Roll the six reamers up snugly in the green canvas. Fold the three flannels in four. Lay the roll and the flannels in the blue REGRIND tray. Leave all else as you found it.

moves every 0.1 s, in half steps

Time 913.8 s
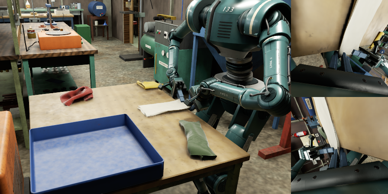C522 R548633556516540410493592539005e548569667 L557634540481574565465433566013e603581441

R500504504
hold
R499502503
hold
R499502503 L500498500
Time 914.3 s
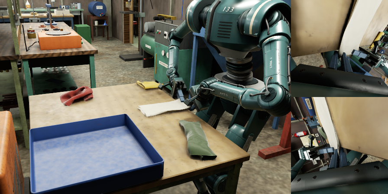C522 R548633557516540410493592539004e548569667 L557634540481574564465433566013e603581440

hold
R497502504
hold
L498498501
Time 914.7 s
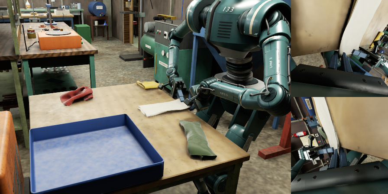C522 R548633557516540410493592539004e548568667 L557633540481574564465433566013e603581440

hold
R499500503
hold
R498500501501500502500
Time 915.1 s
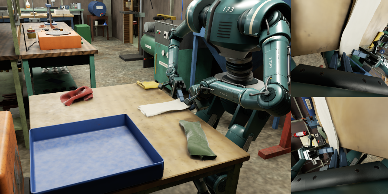C522 R548633557516540410493592540004e548568667 L557633540481574564465433566013e603581441

hold
L500498500
R500500500 L500498500501500497500
R500498500
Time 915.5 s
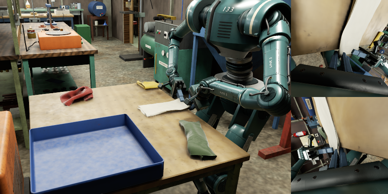C522 R548633557516540410492591540004e548568667 L557633540481574565464434565013e602581440

R499498503500500500497 L499500498500500500500
hold
L502498499
R498502501502502499507
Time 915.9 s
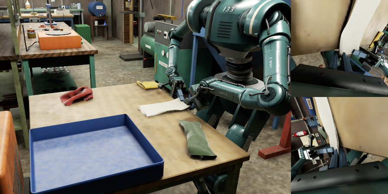C522 R547632557516540410492592539003e548568667 L557633540481574565464433566013e602581440

hold
hold
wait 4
L500500500500500500525
hold
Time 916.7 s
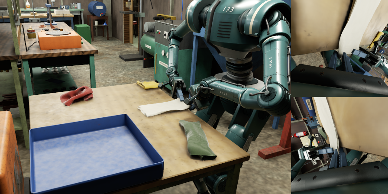C522 R547632557516540410493591540003e548568667 L557633540481574565464433566021e603581440

hold
hold
hold
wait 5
L500500500501498502500
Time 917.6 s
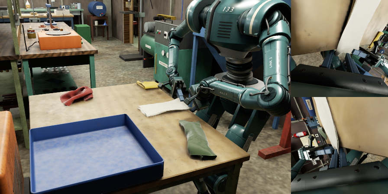C522 R547632557516540410493591540003e548567668 L557633540481574565464433566038e603581440

L500500500504494504500
L500502500509492509500
L498502501513490512500
L497502499512490510500
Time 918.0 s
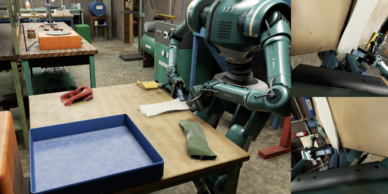C522 R547632557516540410493591540003e548567667 L557633540473569568465428560038e608582440

L500500500505494506500
hold
L500500500
hold
hold
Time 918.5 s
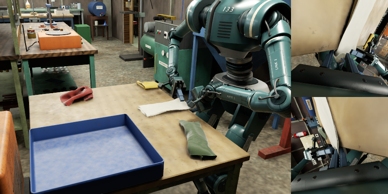C522 R547632557516540410493591540003e548567667 L557633540470566568466425557038e611583440

hold
L500502500499502498504
L501502502498504496500
L500504504496508496500
L500506504492510493500e464494500
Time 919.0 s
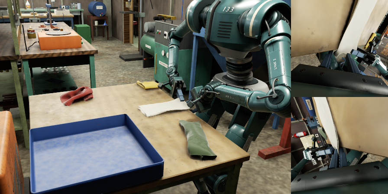C522 R547632557516540410493591540003e548567667 L557633541472567568466427558042e608582440

L498506505493508495500
L497504508496506496500
L496500511
L496500511
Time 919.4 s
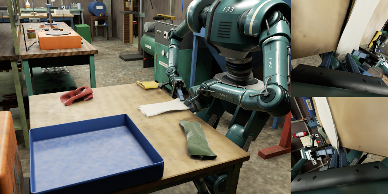C522 R547632557516540410493591540003e548567667 L556634542479571567466430563042e603582441

L497500508
L498500505
hold
L498500501
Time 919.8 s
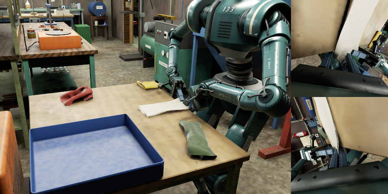C522 R547632557516540410493591540003e548567668 L556634544479571567466430563042e602583442

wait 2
L500498500500500500497
L500496500503500501500
L501494497505500502500
L501492497506502504497
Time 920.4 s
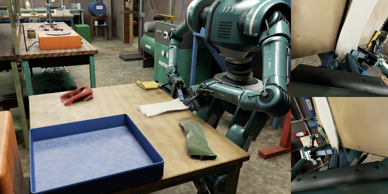C522 R547632557516540410493591540003e548567668 L555634543478570568466429562039e603583442

L501492497506502504500
L501490497508502503497
L501490497508502503500
L501490497508502503497
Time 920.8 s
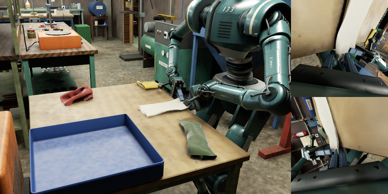C522 R547632557516540410493591540003e548567668 L556631543478566572469425559033e603581440

L501492497508502503500
L501492497508500503497
L501492497508500503500
L502490499508502503497
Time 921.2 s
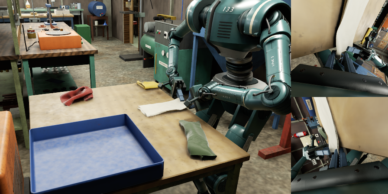C522 R547632557516540410493591540003e548567668 L556629542477561576471421554027e604579438

L501490497508502503500
L501492497508502503497
L501494497506502504500
L499496498504500503497
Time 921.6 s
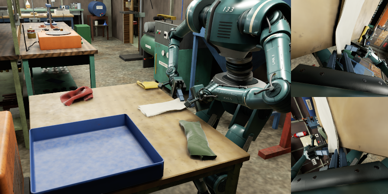C522 R547632557516540410493591540003e548567667 L556628542476556579474418550021e604576436

hold
L500500500500500500497
hold
L502500499500500500497
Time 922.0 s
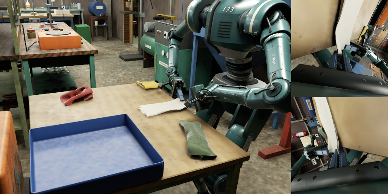C522 R547632557516540410493591540003e548567668 L556627542476555580474417550015e604576436

hold
L499500498500500500497
hold
hold
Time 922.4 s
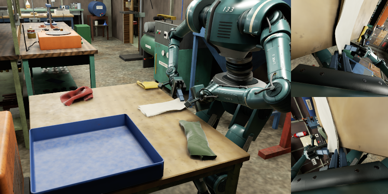C522 R547632557516540410493591540003e548567668 L556627541476555580474417550011e604576436

hold
L502500499
hold
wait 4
R501500502500500500504 L500500500500500500497
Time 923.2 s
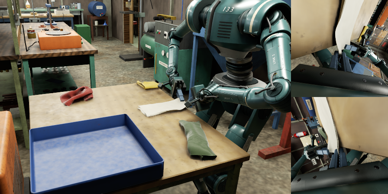C522 R547632557516540410493591540003e548567668 L556627541476555580474417550011e605576435

L500500500500500500497
R500502500 L500500500500500500497
hold
hold
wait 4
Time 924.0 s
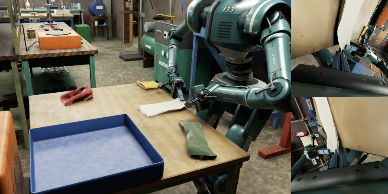C522 R547632557516540410493592539003e548568668 L556627541476555580474417550003e605576435

Re507502501
Re519508502
Re529512504
Re535514503
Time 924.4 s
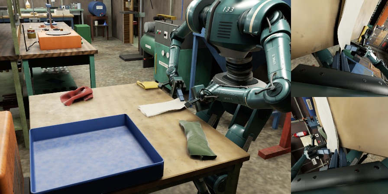C522 R547632557516540410493592539003e552569668 L556628541476555580474417550003e605576435

Re540516500
Re544518498
Re549520495
Re555522493
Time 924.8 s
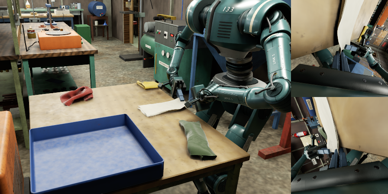C522 R547632557516540410493592539003e561573668 L556627541476555580474417550003e605575435

Re560526490
Re566528485
Re569530477
Re572530470
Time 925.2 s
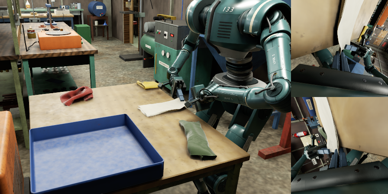C522 R547632557516540410493592539003e575578665 L556627541476555580474417550003e605576435

R500500500503500501500e555524475 L499500498
R500498500504500500500e521508489 L497498499499500498500
R497492499511496499500e487496504 L497494499496498497500
R496484497518494500500e462488514 L496488497493494495500
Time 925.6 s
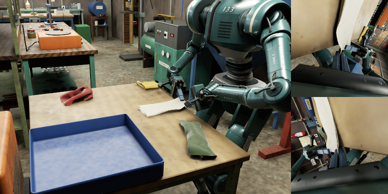C522 R547632557517543411492590543003e580581662 L556627541476556579473418550003e604575436

R497474495523494497500 L495484494489490492500
R495466494527496495500 L489480492489486487500
R489468492529500490500 L487480491492482484500
R484474490525508483500 L484482490495478480500
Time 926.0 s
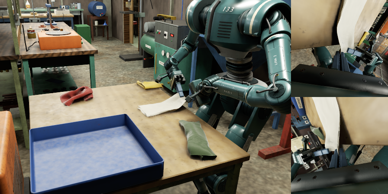C522 R546626556520557420492582556003e570580664 L554623540474563573463424553003e606577437

R482478491521514480500 L482484491498476479500
R482480491521518478500 L481486489501474475500
R480482492521520476500 L481486489503474474500
R480482492521518474500 L481486489501474475500e488502504
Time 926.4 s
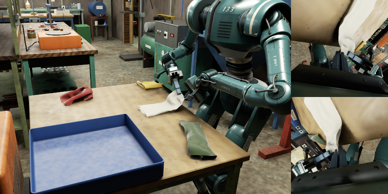C522 R543621554521566428511572569003e565584659 L551620538473568568442432545003e605579438

R480482492519518475500 L479486490501472475500e486502503
R479482493520520477500 L479486488501472475500
R479482493520520477500 L480486488501474475500
R480484492520520477500 L482488487503474474500
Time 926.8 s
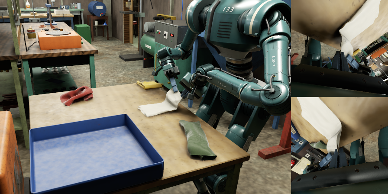C522 R539617552524572434532558575003e559589653 L547617536473572564423444531003e602580439

R480488492517522476500 L480490488504472476500
R479490493515524477500 L480492488505472475500
R479492493512524476500 L480494488506472477500
R479494493511526477500 L480496488508472476500
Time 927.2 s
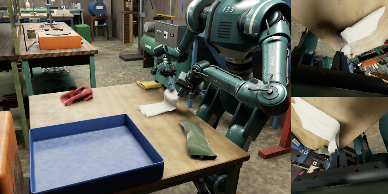C522 R534614550526574439556540572003e554593647 L542615534474574562409460509003e601581440

R479496493511528477500 L480496488508472476500
R479496493511528477500 L480496488508474476500
R479496493511528477500 L480496488509472478500
R479496493511528477500 L480496488509472478500
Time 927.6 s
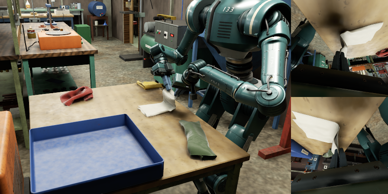C522 R530613548527574439575524561003e552595642 L538614532474574562404476488003e600582442

R479496493512528479500 L480496488509472478500e494498501
R479496493512528479500 L480496488508472476500
R478496491511528477500 L480496488508472476500
R479496493511528477500 L479496488509472478500
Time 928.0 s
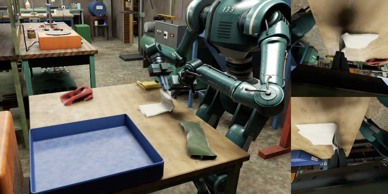C522 R525612545526575439589506545003e550597638 L533612530474574562406495467003e599582442

R478498491509528478500 L476500488509474478500
R473502491509526478500 L473502487509474478500
R470506488511526477500 L470506486508472476500
R466508486511528477500 L468508485508472476500
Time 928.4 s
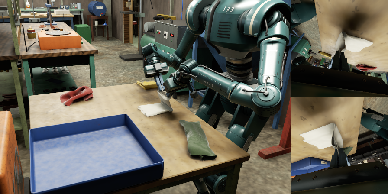C522 R520613543527574439596487527003e548599632 L528613527474574562415513449003e597583444

R464508487510528479500 L465510484509472478500
R463508485510528479500 L462508483507472479500e498530532
R463510485511528477500 L463510485509472478500e511562571
R464512487511528477500 L465514484509472478500e515576597
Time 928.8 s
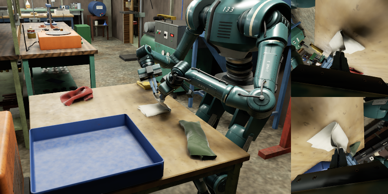C522 R512615540527575439595470505003e544600626 L520614524474574562430530435003e596590452

R464516487510526479500 L467518483509474478500e508566601
R463520485509524482500 L465522484507474479500e497548591
R466522486507522483500 L468524485506478481500e490530574
R471520488506518486500 L471522488504482485500e488518555
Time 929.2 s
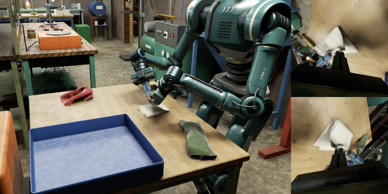C522 R505619537527575439589457486003e541601620 L513619520474574562448544426003e596601471

R480514492504512491500 L480516492502488490500e489510537
R488508495503506496500 L489508496502494495500e494504519
L496502497e497500508
R498500501500502500500 L499500498500498500500e501500502
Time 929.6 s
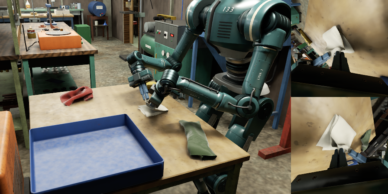C522 R502621535526575439586453480003e540601618 L510621519474574562455547424003e595602477

L500500500
hold
R500500500
hold
L500500500499500498500
R497502499502500499500 L499502498e496502511
